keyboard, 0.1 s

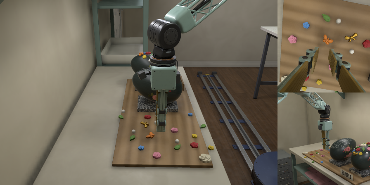R 79 508 799, 0 100 -1, -1 1 100, 32. Base. Camera 1446, 0 43 90, 100 1 0

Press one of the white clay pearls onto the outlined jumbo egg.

> a2 r1 w21
